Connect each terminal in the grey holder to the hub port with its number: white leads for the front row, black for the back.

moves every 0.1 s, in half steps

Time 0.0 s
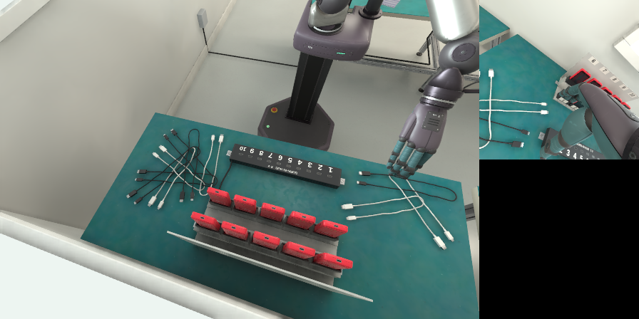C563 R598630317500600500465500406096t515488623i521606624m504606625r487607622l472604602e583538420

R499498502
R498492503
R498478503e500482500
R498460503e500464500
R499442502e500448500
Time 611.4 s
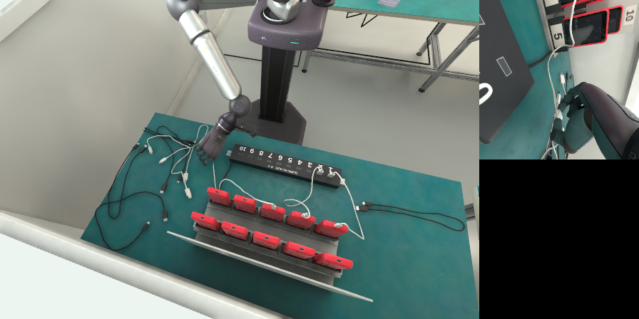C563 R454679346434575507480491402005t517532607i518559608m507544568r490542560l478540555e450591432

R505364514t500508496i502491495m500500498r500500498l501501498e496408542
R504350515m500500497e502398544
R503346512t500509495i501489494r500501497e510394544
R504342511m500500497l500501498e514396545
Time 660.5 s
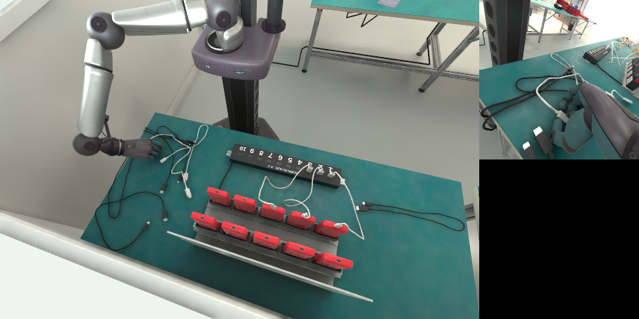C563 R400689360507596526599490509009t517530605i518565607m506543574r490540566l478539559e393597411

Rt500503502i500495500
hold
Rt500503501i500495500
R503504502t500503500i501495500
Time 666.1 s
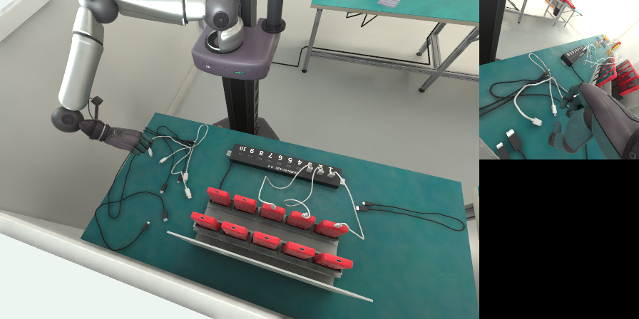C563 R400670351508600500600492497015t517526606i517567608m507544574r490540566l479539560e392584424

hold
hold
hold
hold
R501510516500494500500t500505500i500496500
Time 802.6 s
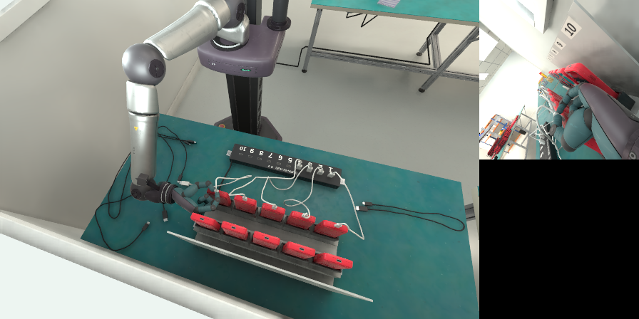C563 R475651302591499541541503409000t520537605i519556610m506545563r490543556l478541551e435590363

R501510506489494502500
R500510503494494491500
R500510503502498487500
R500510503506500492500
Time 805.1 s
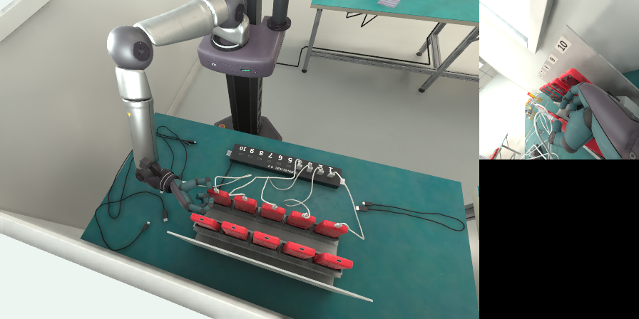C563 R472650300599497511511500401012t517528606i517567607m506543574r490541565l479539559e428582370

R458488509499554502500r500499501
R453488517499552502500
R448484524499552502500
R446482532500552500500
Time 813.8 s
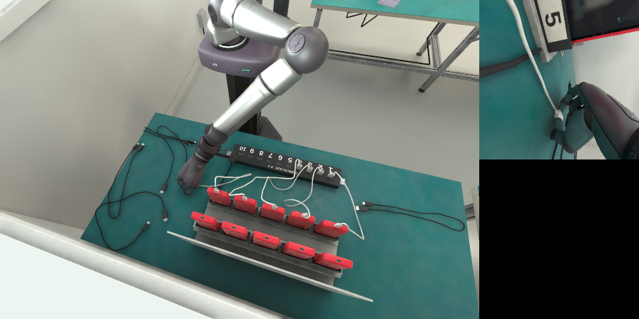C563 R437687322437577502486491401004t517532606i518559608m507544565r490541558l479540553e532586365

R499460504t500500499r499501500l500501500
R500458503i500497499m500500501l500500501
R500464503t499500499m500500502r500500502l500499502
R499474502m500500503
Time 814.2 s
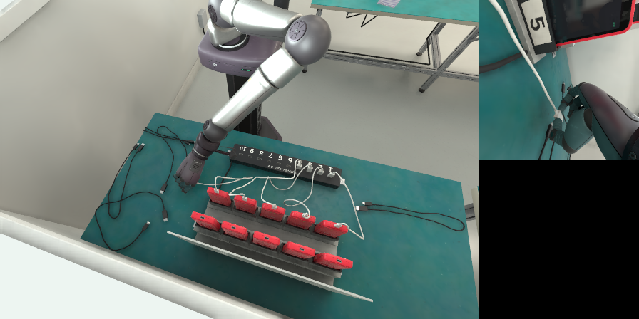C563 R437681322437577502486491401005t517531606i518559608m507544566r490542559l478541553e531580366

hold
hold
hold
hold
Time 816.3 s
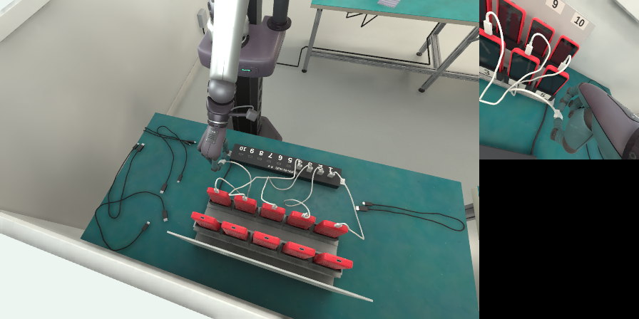C563 R476659329510599490453496412004t517533607i520559609m507545562r490543556l478542550e498528387

R568490515484540468500
R564492515483542470500
R563494516480544473500e565508520
R559496514479546475500
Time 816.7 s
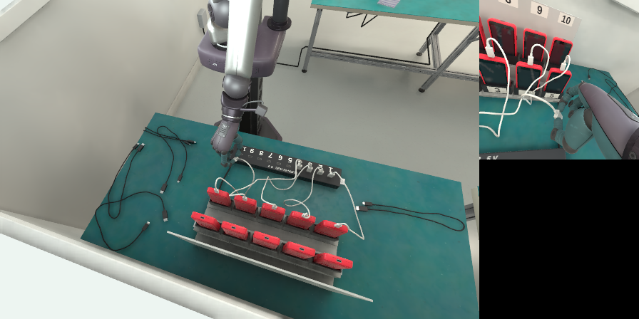C563 R487658330522595477434497425004t517533606i520559609m507545562r490543555l478542550e504528390

R558496515479546477500
R558498515478546479500
R557498514479546482500
R555500513477548483500
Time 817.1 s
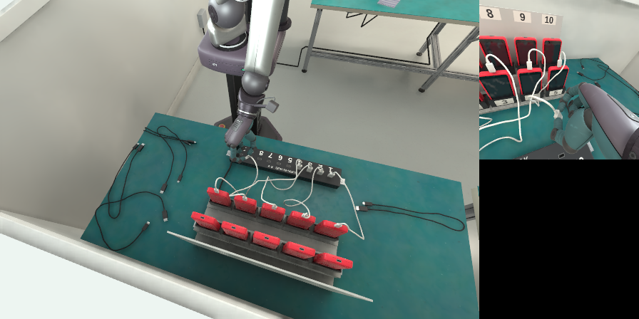C563 R496658332525589461417498444004t517533606i520559609m507545562r490543555l478542550e516530393

R555500513477548483500
R553502512476550485500
R552504514477550488500
R552506514476550489500
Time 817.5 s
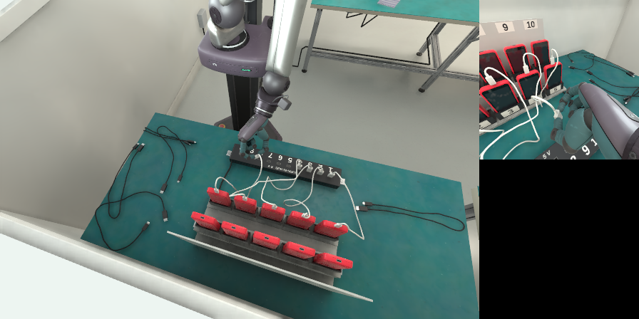C563 R504658332519581445406499467004t517533606i520559609m507545562r490543555l478542550e527534398

R552506514476550492500
R551506512476550492500
R551508512476550495500
R548510513476550495500
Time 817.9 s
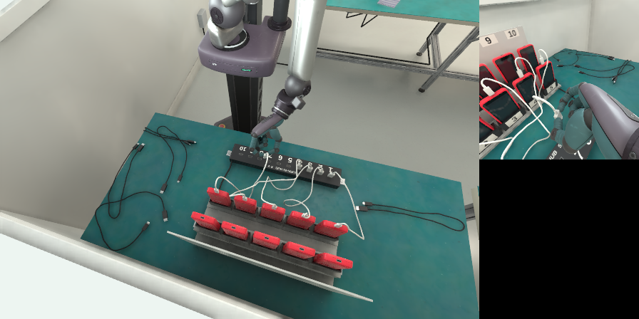C563 R512658333505572431400500492004t517533606i520559609m507545562r490543555l478542550e535539400

R549512511477550498500
R549512511476550499500
R554516510477548501500
R578530512484534501500e552566494
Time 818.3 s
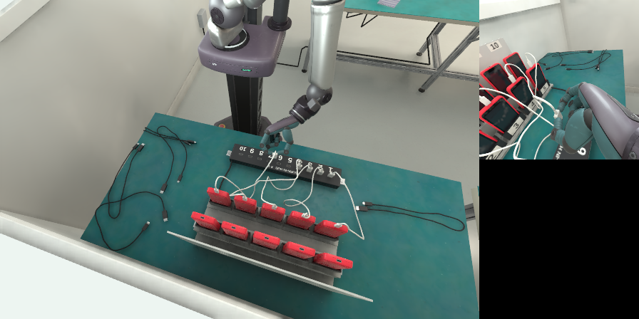C563 R519660334487563424402501518004t517533606i520559609m507545562r490543555l478542550e541546398

R597548514490520500500
R588562512
R564564510
R534548505
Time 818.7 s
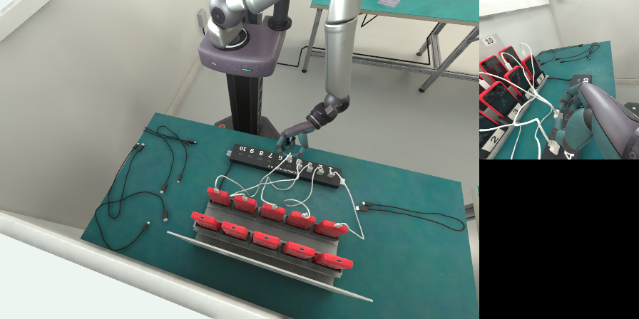C563 R531668335482561423403501524004t517533606i520559609m507545562r490543555l478542550e549557397

R515528503
hold
R500504503
hold
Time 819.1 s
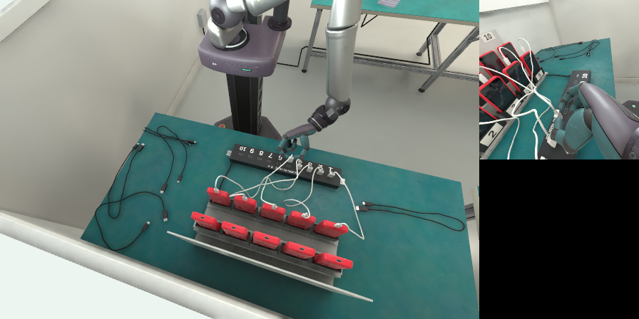C563 R532671335482561423403501523004t517533606i520559609m507545562r490543555l478542550e550560397

hold
R498510496502504497500
R496520492505506494500
R496520492
R496512495504504495500
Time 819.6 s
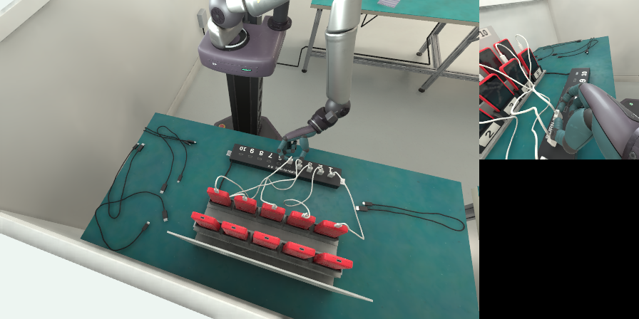C563 R532673334482563424403503526004t517533606i520559609m507545562r490543555l478542550e550561395

hold
R497500500
hold
hold
hold
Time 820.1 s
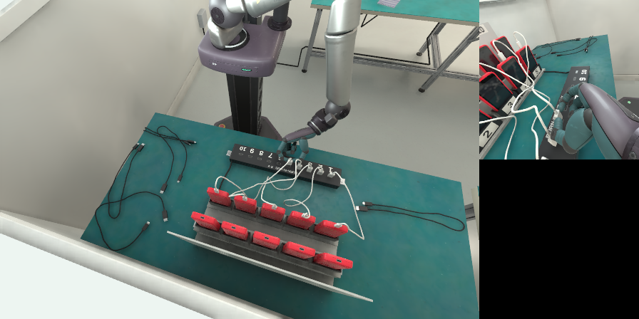C563 R532674334482564425404504526004t517533606i520559609m507545562r490543555l478542550e549562394

R499502502500494497500
R499504502501490496500
R499506502
R499504502500494497500
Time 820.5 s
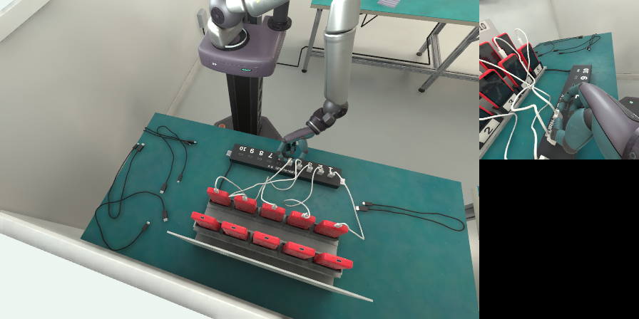C563 R532675334486564425403505523004t517533606i520559609m507545562r490543555l478542550e549561394

R499504502
hold
R498502503
R498502503
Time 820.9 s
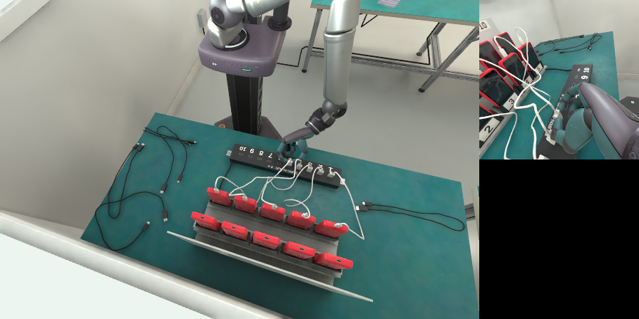C563 R532675334486564424403505522004t517533606i520559609m507545562r490543555l478542550e550561394

hold
R499502502
Rt500508495i501489493
Rt500509494i501487492
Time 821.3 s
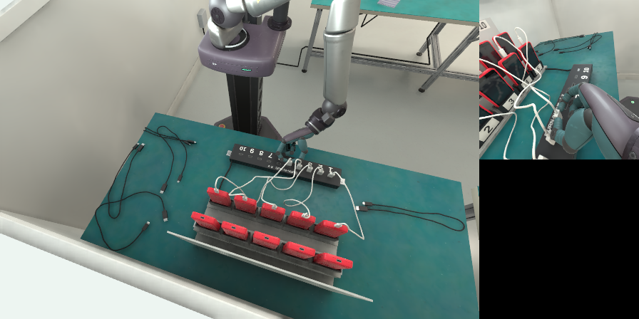C563 R532675334486564424403505522004t517533606i520559608m507545562r490543555l478542550e550561394

Rt500511493i501486491
Rt501513492i502484490
Rt501515491i503483488
Rt501510494i501486492
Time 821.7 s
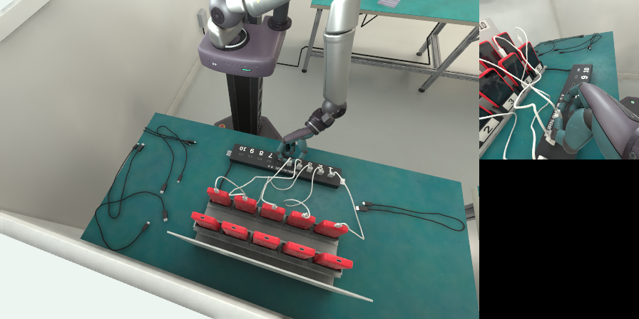C563 R532675334486564424403505522004t517533606i518560608m507545562r490543555l478542550e550562394

Rt501511493i503485491
Rt501513492i504484490
R502500501500498500500t501515491i504482489
R502502501502492504500t501516490i504481488
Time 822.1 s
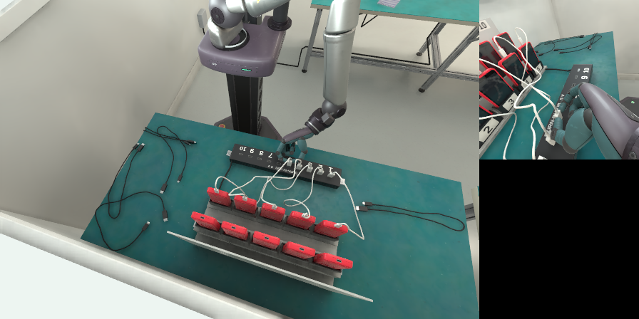C563 R532675334486564424403505522004t517533607i518559608m507545562r490543555l478542550e550562394

R502502501501486506500
R500504503498484506500
R500504503496486502500
R499504504494494498500e514510518
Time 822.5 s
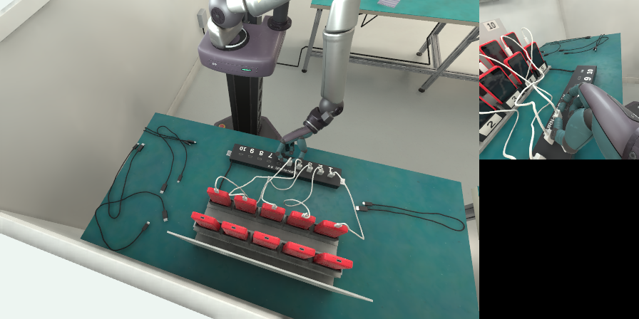C563 R532676334490563423401503515004t517533606i519559608m507545562r490543555l478542550e551562396

R500506503494502495500
R500506503496510492500
R502506501499516492500
R500504500503520490500
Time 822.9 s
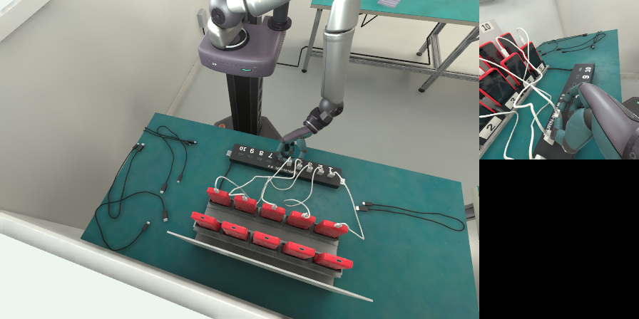C563 R532676334488561422402506519004t517533606i519559608m507545562r490543555l478542550e552562397

R501504498506522492500
R501502498508518493500
R502502497510514497500
R501502498509506502500
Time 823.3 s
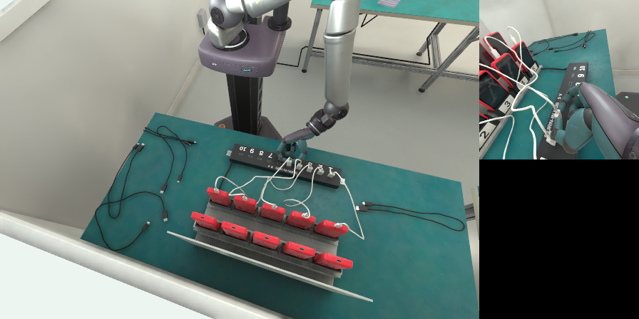C563 R532676334483565426405508529004t517533606i519559608m507545562r490543555l478542550e549562393

R501502498508498503500
R500502500501490506500
R500504503496484505500
R500504503
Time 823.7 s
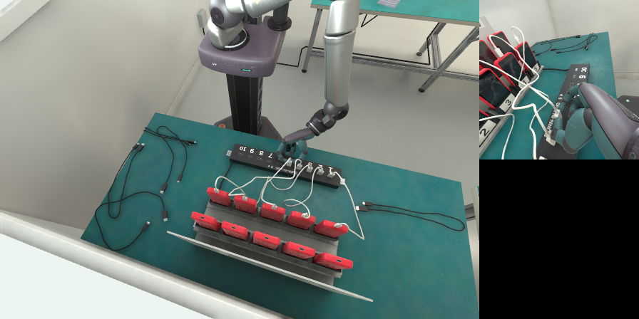C563 R532676334484565425403505525004t517533606i519559608m507545562r490543555l478542550e549562393

hold
R500502500498496499500
hold
hold
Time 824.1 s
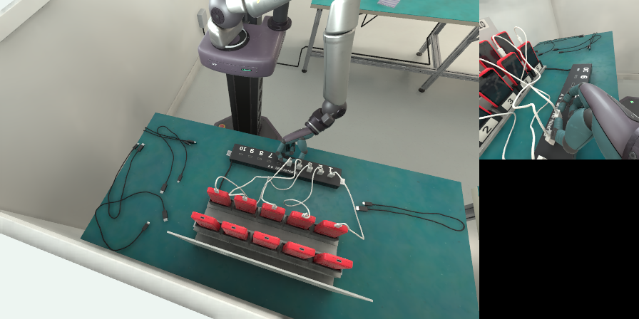C563 R532676334486564424403505522004t517533606i519559608m507545562r490543555l478542550e550562394

hold
R503504500505498506500
R507504498509496514500
R506506499505494514500
R504506501500494507500
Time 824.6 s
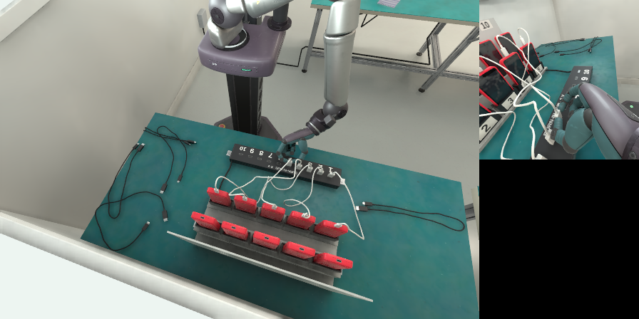C563 R532676334484565426402500521004t517533606i519559608m507545562r490543555l478542550e550563394

R503508502494496501500
R502508501494502495500
R502508501494510491500
R500508500497516488500
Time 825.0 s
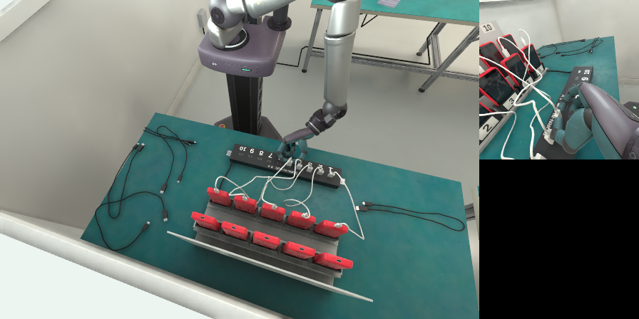C563 R532676334484563424402501521004t517533606i519559608m507545562r490543555l478542550e551564394

R501508498501520488500
R501506496506520489500
R501504496510518493500
R502504497511514496500
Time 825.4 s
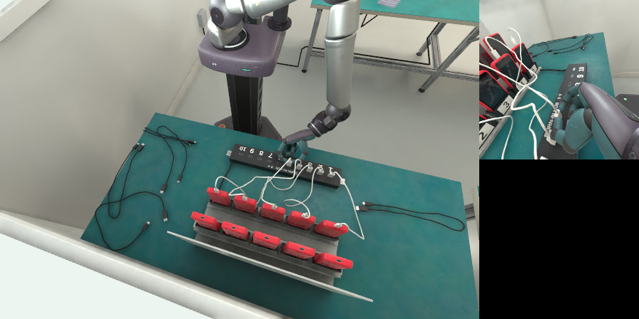C563 R532676334480565427405505531004t517533606i519559608m507545562r490543555l478542550e548563391

R502504497512506501500
R502504497509500504500e501508496
R501506498504490505500t500515491i503482488
R502506501496486505500
